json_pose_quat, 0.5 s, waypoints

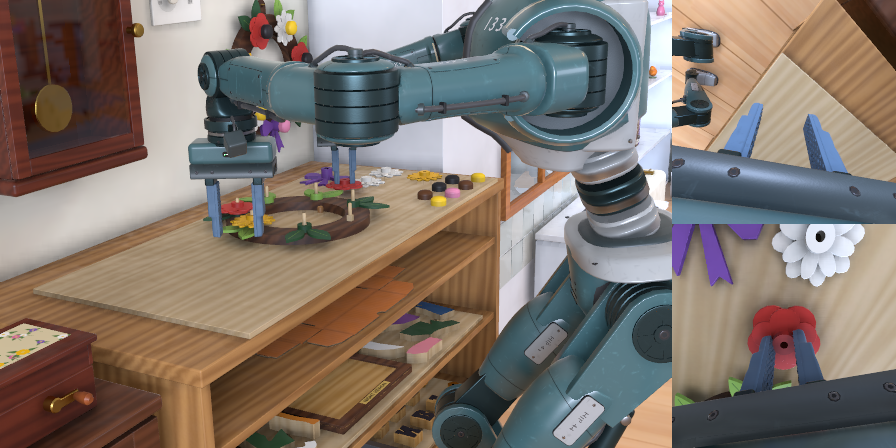R 384 -523 44, 0 0 -100, -100 -9 0, 21. L 477 181 145, 0 0 -100, 100 2 0, 46. Base. Camera 235 1350 492, 9 -96 -28, -100 -8 -4
{"right": {"position": [0.384, -0.523, 0.044], "rotation": [0.000, -0.739, 0.673, 0.000], "gripper": 0.021}, "left": {"position": [0.477, 0.181, 0.145], "rotation": [0.001, 0.700, 0.714, -0.001], "gripper": 0.046}, "base": [0.000, 0.000, 0.000]}

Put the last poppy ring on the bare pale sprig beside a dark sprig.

{"right": {"position": [0.412, -0.459, 0.089], "rotation": [-0.001, -0.812, 0.584, 0.000], "gripper": 0.000}, "left": {"position": [0.477, 0.181, 0.146], "rotation": [-0.001, 0.702, 0.712, -0.001]}}
